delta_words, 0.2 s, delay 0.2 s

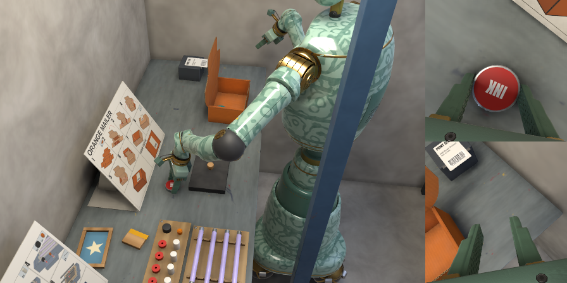R 229 941 1728, -51 77 39, 60 0 80, 34. L -142 1152 1044, -25 96 -7, -26 0 97, 54. Base. Camera 1968, 0 67 74, 100 -1 0

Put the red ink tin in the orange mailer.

R right 0 tipaway 0 L right 5 up 24 away 2 tipaway 0 close 10
